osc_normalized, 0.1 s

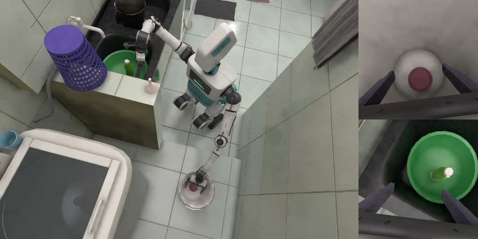R 427 -323 931, 20 -14 -97, -57 -82 1, 128. L 582 520 261, 36 19 -91, 46 -89 0, 128. Camera 809 412 2021, -29 -23 -93, -75 66 7

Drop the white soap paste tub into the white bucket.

[0.000, 0.000, 0.000, 0.000, 0.000, 0.000, -1.00, 0.008, 0.000, 0.021, 0.000, 0.000, 0.000, -0.99]
